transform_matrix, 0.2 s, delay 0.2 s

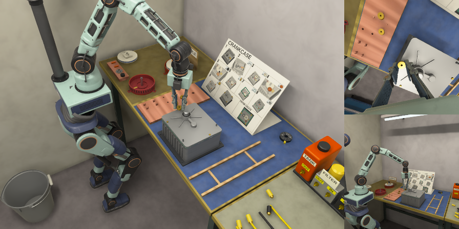R 312 -395 141, 0 0 -100, 65 -76 0, 24. Base. Camera -249 -1235 1061, 38 61 -70, 85 -53 0
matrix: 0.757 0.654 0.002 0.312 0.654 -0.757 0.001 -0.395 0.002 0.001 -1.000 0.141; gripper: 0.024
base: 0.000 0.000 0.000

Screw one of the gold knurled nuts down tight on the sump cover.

matrix: 0.757 0.654 0.003 0.312 0.654 -0.757 0.001 -0.396 0.003 0.001 -1.000 0.136; gripper: 0.014
